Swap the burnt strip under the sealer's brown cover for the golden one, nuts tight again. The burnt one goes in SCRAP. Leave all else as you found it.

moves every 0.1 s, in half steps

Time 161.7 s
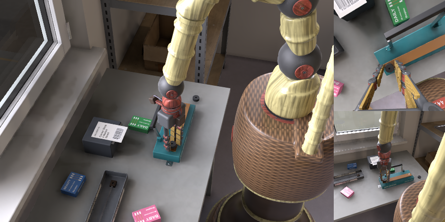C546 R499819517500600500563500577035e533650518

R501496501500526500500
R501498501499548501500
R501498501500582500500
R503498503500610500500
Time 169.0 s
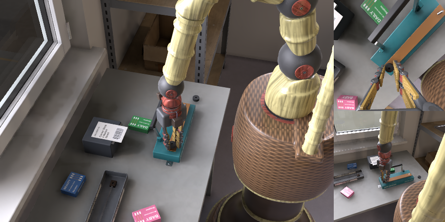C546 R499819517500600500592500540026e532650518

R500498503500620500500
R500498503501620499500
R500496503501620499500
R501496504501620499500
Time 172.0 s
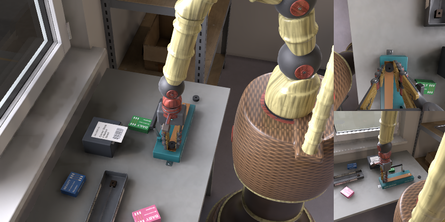C546 R499820517500600500402500519025e532650518

hold
hold
hold
R503498500
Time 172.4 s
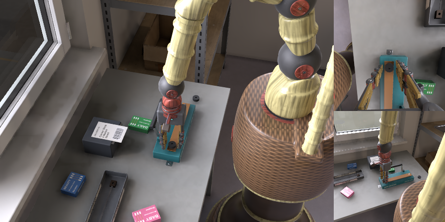C546 R499819517500600500402500518042e532650518

hold
hold
R503488503
R503474503
R504460513499482501500
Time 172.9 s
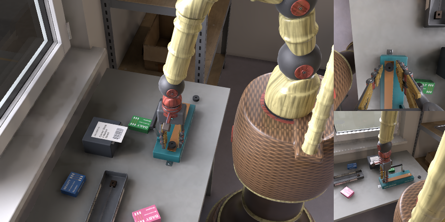C546 R499818517500600500402500518042e533649518

R510452527499458501500
R522456552500432500500
R528466575500414500500
R533478592500402500500
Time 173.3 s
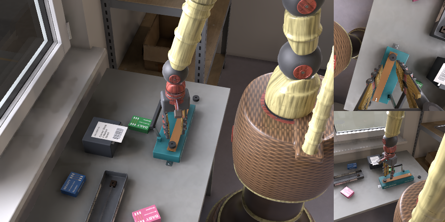C546 R503810526499600499403499477042e541642524

R535488596500400500500
R536496597501398499500
R539502597503398500500
R536506597503398500500
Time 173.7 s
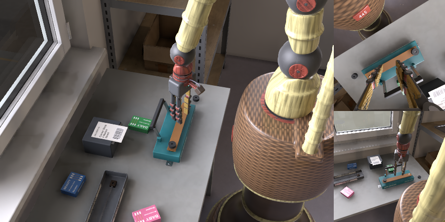C546 R509809545499600499440498420042e546641536

R536510597503400500500
R535512599503398500500
R536516597503398500500
R536522597503396500500
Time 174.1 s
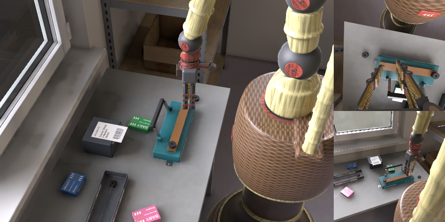C546 R516811565499600499505499400042e548643548

R535528596503396500500
R533536594503396500500
R532544587503398500500
R523548565503414500500
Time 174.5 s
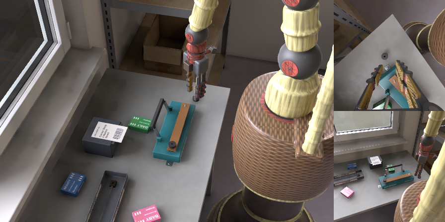C546 R523818583500600499569499428042e549650562

R515546539503434500500
R507532515503462500500
R504518504
R501506499
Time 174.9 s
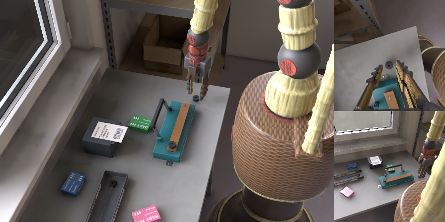C546 R525826589500600499588500453042e547656568

R501504499501500501500
hold
R501498499500500500500
hold
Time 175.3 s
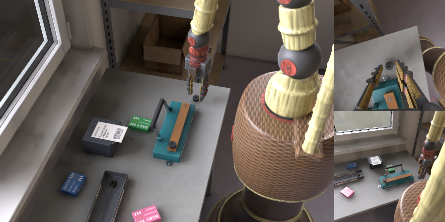C546 R525827589500600500588500453042e547657569

hold
hold
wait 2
R501498496
hold
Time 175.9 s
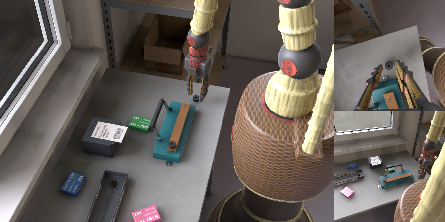C546 R525827588500600500588500453042e547657569

hold
hold
R500502497
R499510499
R497518497
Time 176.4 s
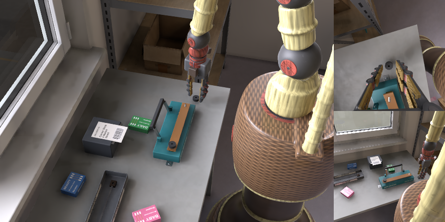C546 R525828588500600500588500453042e546658569

R499520499
R501516496
R503508497
hold
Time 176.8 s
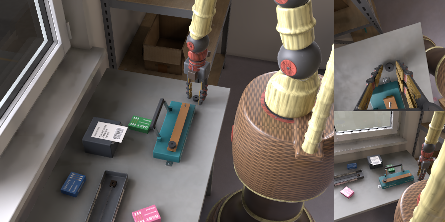C546 R524832588500600500588500453042e544661570

hold
hold
R500496500500500500478
hold
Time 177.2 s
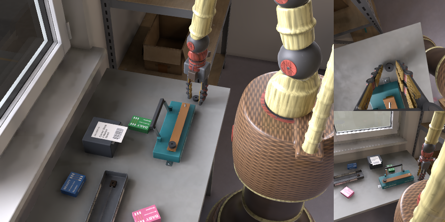C546 R524831588500600500588500453042e544661570

hold
R503498497
hold
hold
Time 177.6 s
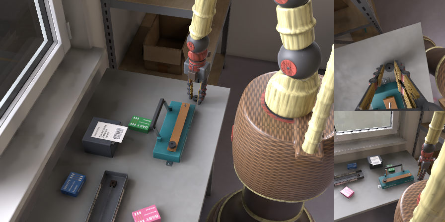C546 R524832588500600500588500453028e544661570

hold
hold
hold
hold
R501490499
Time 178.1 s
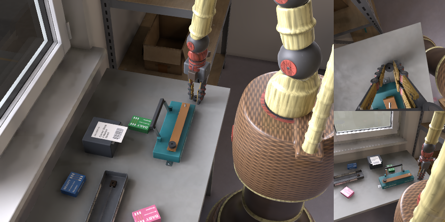C546 R524832588500600500588500453026e544661570

R501480499
R499458496501482501500
R497436489501448501500
R490418473500416500500
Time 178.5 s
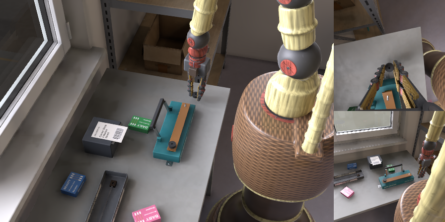C546 R524825588499600500594501466026e547655567

R478414454500394500500
R464428434500386500500
R457454418499386499500
R458486423499400499500
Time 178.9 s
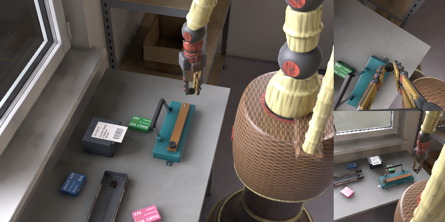C546 R518811576500600501592500539026e550644553

R468512441497420500500
R484524465497448500500
R494520486499476501500
R500512497
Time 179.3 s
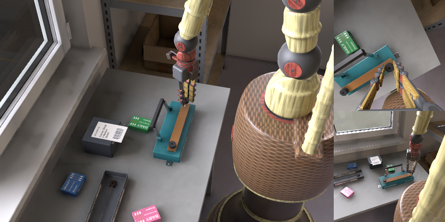C546 R513814568501600501569499572026e545647549

R503504500
R503502500
hold
hold
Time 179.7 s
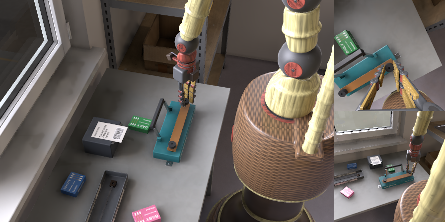C546 R513815568500600500569500572026e544647550

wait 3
R503498500
R503500500
R503504500
R501506499
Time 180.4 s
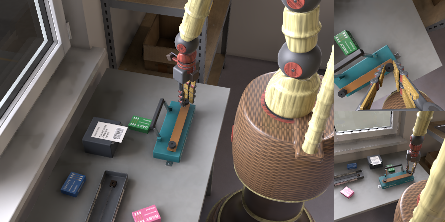C546 R513816568500600501569500572026e544648550

R501508499
R501508499
R503508500
R503504500
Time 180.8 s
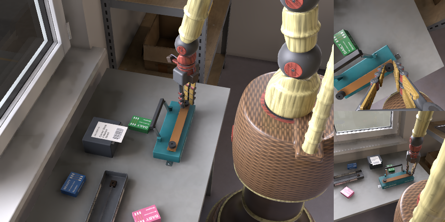C546 R513818568500600501569500572026e543649551

hold
hold
hold
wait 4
R501498499500520500500
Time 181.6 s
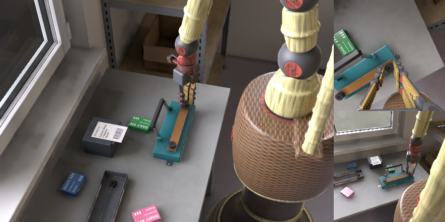C546 R513818568500600501570500572026e543650551

R501498499500546500500
R500498500500580500500
R500498500500604500500
R500498500500618500500
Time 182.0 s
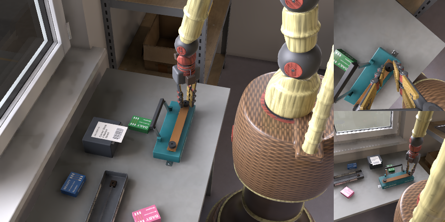C546 R513818568500600500595500531026e543650551

R500498500500620500500
R500498500500620500500
R500498500500618500500
R500498500500618500500
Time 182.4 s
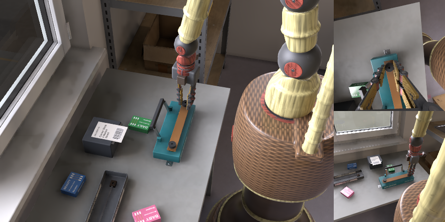C546 R513818568500600500587500451026e543650551

R501498501500620500500
R501498501500620500500
R501498501500620500500
R501498501500620500500
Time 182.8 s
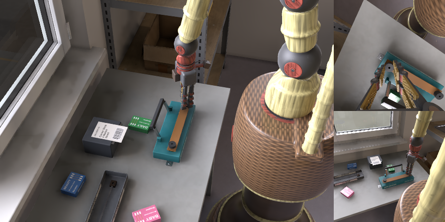C546 R512818568500600500524500403026e543650551

R503498500500620500500
R503498500501620499500
R503498500501620499500
R503498500500618500500
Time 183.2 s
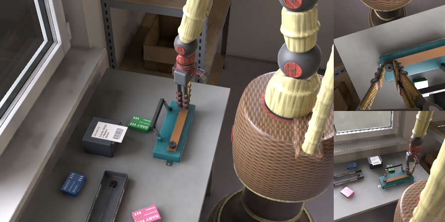C546 R513818568500600500445500417026e542650552

R504498499500618500500
R504498499500620500500
R504498499500620500500
R503498497501620499500
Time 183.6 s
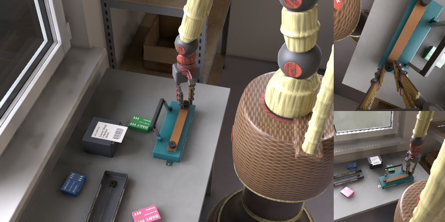C546 R513818569500600500401500484026e543650552

R503498497501620499500
R503498497500620500500
R503498497500620500500
R503498497500620500500
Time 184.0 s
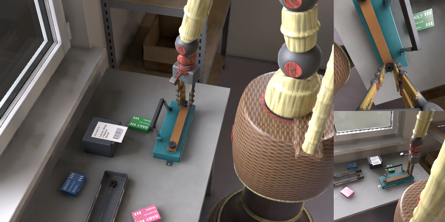C546 R513818568500600500421500562025e542650552

R501498496500620500500
R501498496500620500500
R500498497500614500500
R500498497500596500500
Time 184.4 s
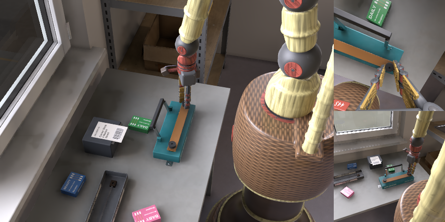C546 R513819568500600500491500600025e542650552

R500498497500570500500
R500498497500540500500
hold
hold
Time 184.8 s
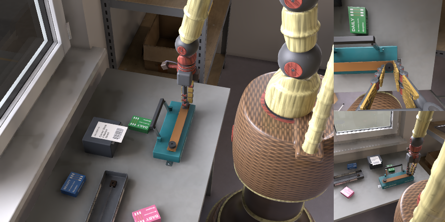C546 R513819568500600500524500597025e542650551

hold
R501498499500500500500
hold
hold
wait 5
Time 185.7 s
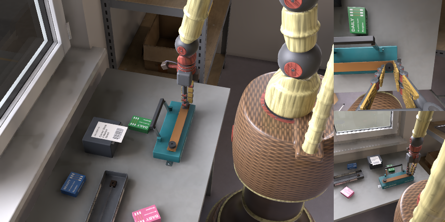C546 R513819568500600500525500597025e542650551

R501498499500496500510
R501498499500490500509
R501498499499472501500
R500498500499450501500
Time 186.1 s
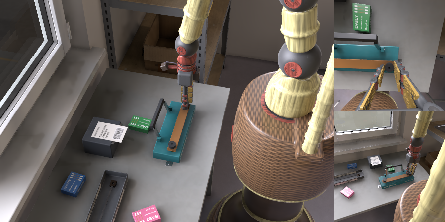C546 R513819568500600500512500599033e542650552

R500496500500418500500
R500496500500390500500
R501496499500374500500
R503498500500372500500
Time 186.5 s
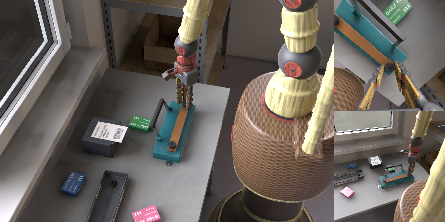C546 R513819568500600500441500581035e542650552

R501498499500372500500
R501498499499372501500
R500496500499370501500
R501496501500370500500
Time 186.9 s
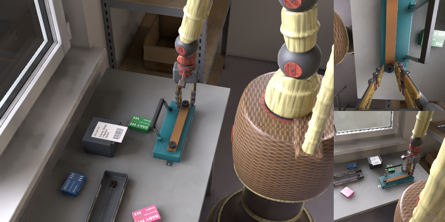C546 R513819568500600500400500505035e542650552

R501496501500370500500
R503498500500372500500
R501498501500372500500
R500498500500372500500
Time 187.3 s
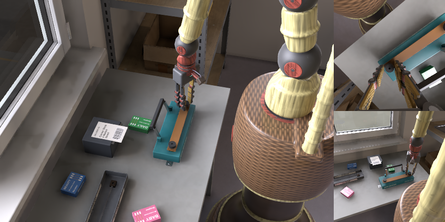C546 R513819568500600500433500426035e542650552

R500496500500372500500
R501496499500372500500
R501498499500370500500
R501498499500370500500
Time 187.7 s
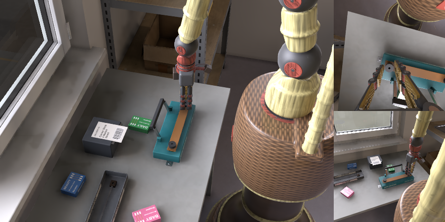C546 R513819568500600500515500401035e542650552

R501498499500372500500
R503496500500372500500
R503498500500372500500
R500498500499370501500
